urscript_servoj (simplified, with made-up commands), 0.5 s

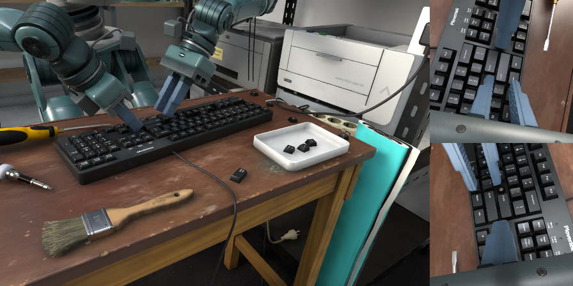R joints 44 46 -57 100 -94 67 -50, 443 -121 33, 1 58 -82, 100 -1 1, 0. L joints 68 25 -87 95 -97 53 -25, 434 -48 45, 0 -56 -83, -100 1 -1, 22. Torso joints 292. Base. Camera 921 -359 289, -64 60 -49, 65 75 7
right: servoj([0.7708, 0.8033, -0.9986, 1.7503, -1.6418, 1.1731, -0.8707])
right: rq_move(255)
left: servoj([1.1825, 0.4436, -1.5237, 1.6657, -1.6953, 0.9292, -0.4406])
left: rq_move(204)
set_torso([0.292])
set_base([0.000, 0.000, 0.0000])

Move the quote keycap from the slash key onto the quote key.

right: servoj([0.7598, 0.7870, -1.0166, 1.7226, -1.6624, 1.1660, -0.8772])
left: servoj([1.1615, 0.4346, -1.5316, 1.6374, -1.6995, 0.9128, -0.4630])
set_torso([0.291])
